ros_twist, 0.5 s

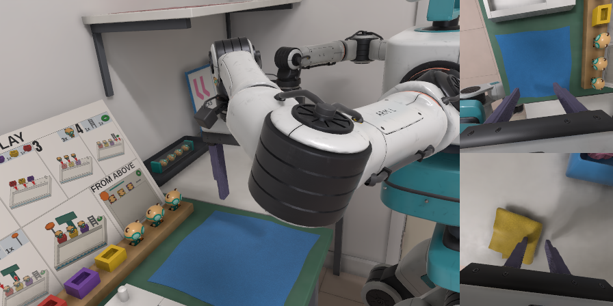R 449 -108 38, 0 1 -100, 18 -98 -1, 46. L 318 320 117, 1 -8 -100, 99 16 0, 90. Base. Camera -12 794 459, 56 -73 -40, -81 -58 -8

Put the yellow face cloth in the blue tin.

right_twist: {linear: {x: -0.031, y: 0.081, z: 0.075}, angular: {x: 0.08, y: -0.48, z: -0.01}}
right_gripper: {position: 0.062}
left_twist: {linear: {x: 0.000, y: 0.000, z: 0.000}, angular: {x: 0.00, y: 0.00, z: 0.00}}
left_gripper: {position: 0.090}
cmd_vel: {linear: {x: 0.000, y: 0.000}, angular: {z: 0.000}}
